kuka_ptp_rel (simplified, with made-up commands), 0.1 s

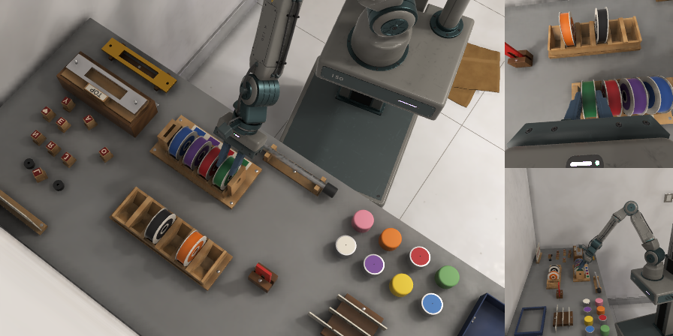R joints 63 31 45 121 -82 12 -118, 560 -214 101, 55 -12 -83, -22 -98 0, 25. Torso joints 467. Camera 1047 51 1437, -35 -14 -93, -40 92 1

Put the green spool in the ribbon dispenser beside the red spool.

PTP_REL {A1 -0.40, A2 0.23, A3 -0.41, A4 -0.13, A5 -0.84, A6 -0.05, A7 0.82}
GRIP(0.0)
